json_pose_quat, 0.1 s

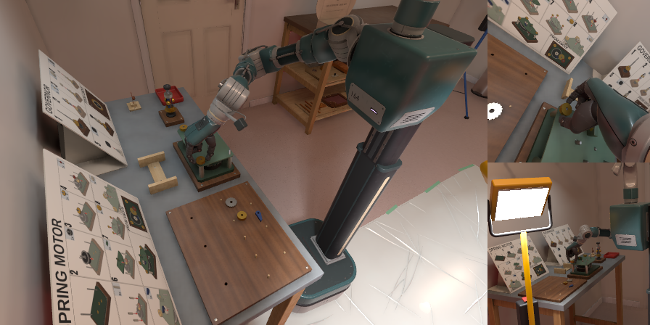R 528 -123 96, 1 0 -100, 100 6 1, 17, tips 16 24 124, 15 68 125, 7 44 69, -10 41 62, -22 41 56. Base. Camera 658 472 671, -30 -65 -70, -93 36 7
{"arm": {"position": [0.528, -0.123, 0.096], "rotation": [0.003, 0.687, 0.726, 0.001], "gripper": 0.017, "thumb": [0.016, 0.024, 0.124], "index": [0.015, 0.068, 0.125], "middle": [0.007, 0.044, 0.069], "ring": [-0.010, 0.041, 0.062], "little": [-0.022, 0.041, 0.056]}, "base": [0.000, 0.000, 0.000]}

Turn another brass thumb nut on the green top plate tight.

{"arm": {"rotation": [0.003, 0.688, 0.726, 0.001], "gripper": 0.016, "thumb": [0.003, 0.027, 0.124], "index": [0.027, 0.066, 0.125], "little": [-0.021, 0.041, 0.055]}}
